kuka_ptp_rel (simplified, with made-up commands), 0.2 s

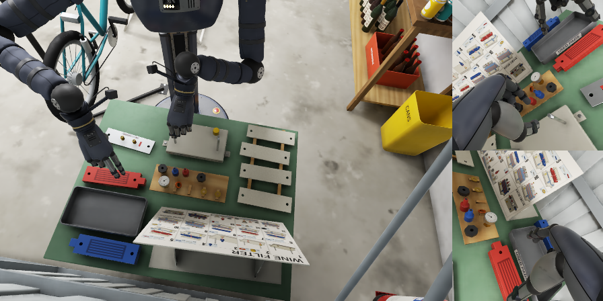R joints 33 68 -46 118 53 -56 28, 490 -279 952, 0 0 -100, 94 34 0, 96, tips 15 -12 123, 24 105 124, 6 106 125, -10 40 67, -22 39 60. L joints 28 4 -55 117 4 -97 37, 423 -69 954, 1 -1 -100, -92 39 -1, 18, tips 15 -24 124, 15 -70 126, 6 -44 74, -10 -40 66, -21 -39 60. Torso joints 765. Camera 892 -66 1751, -41 16 -90, 21 97 8

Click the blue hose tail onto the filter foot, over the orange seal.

L: PTP_REL {A1 2.05, A2 -2.90, A3 1.31, A4 -9.13, A5 -1.34, A6 3.97, A7 0.98}
L: GRIP(20.4)
